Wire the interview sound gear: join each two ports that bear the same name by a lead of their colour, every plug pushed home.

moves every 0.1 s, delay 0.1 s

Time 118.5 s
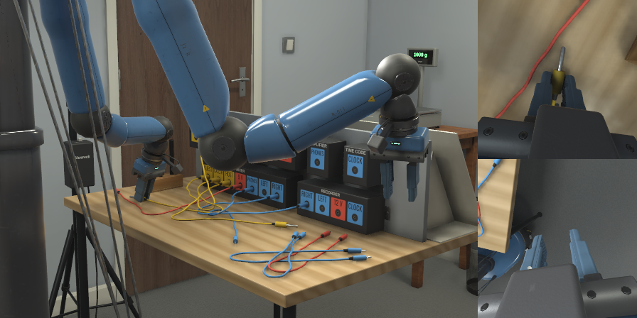C511 R570574549512597523589500455034e489548542 L422623736472594519555499583014e405551654

hold
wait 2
L500487500
L500473499500501500500
L503466496500505500500
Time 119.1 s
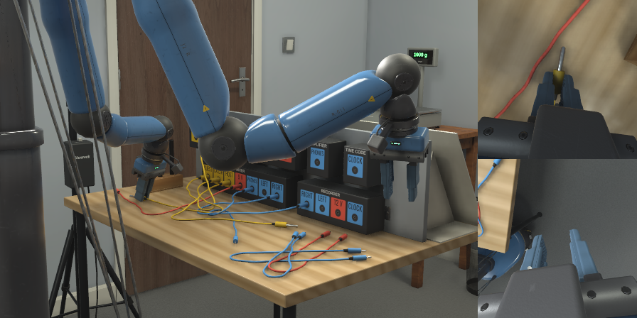C511 R570574550512597523589500455034e489548542 L422621736472594519555499583013e405551654

L507465493500510500500
L510471491500514500500
L511479489500517501500
L512482489500518501500
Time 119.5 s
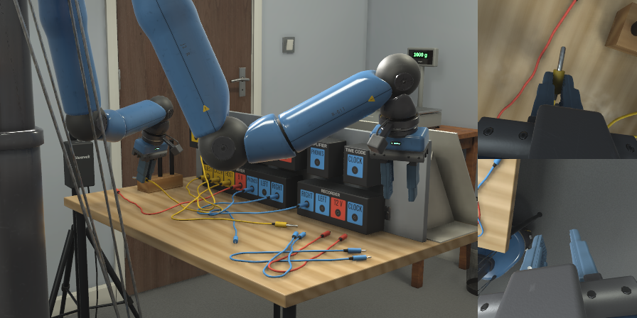C511 R570574549512597523589500455034e489548542 L425607733475594523566499575013e403552649

L513483490500518500500
L513484490499518500500
L514484490499518500500
L514485491500518500500
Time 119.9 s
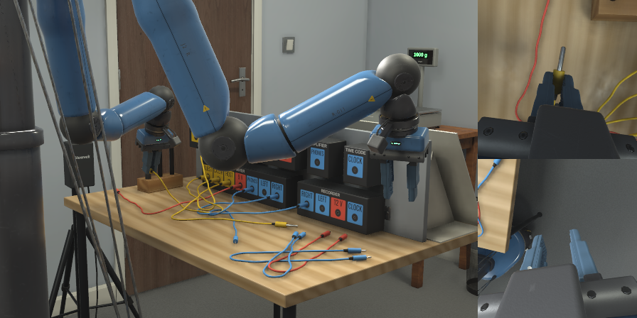C511 R570574549512597523589500455034e489548542 L430599729482594529584500554013e401553643

L515486491500518500500
L516486492500518500500
L517486493500518500500
L518487493500518500500
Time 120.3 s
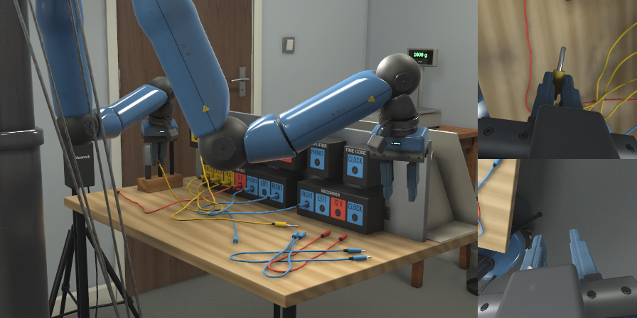C511 R570574549512597523589500455034e489548542 L437593725490594533596500529013e400554640

L518487494500518500500
L519487494500518500500
L519487495500518500500
L519487494500518500500
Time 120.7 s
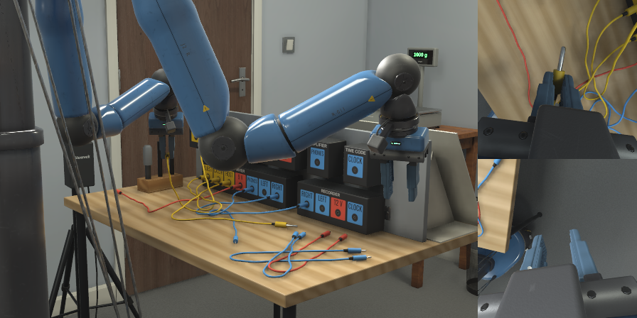C511 R570574549512597523589500455034e489548542 L445587722499594535600500501013e400554640

L518487494500518500500
L518488494499518500500
L519488494499518500500
L520489496500518499500
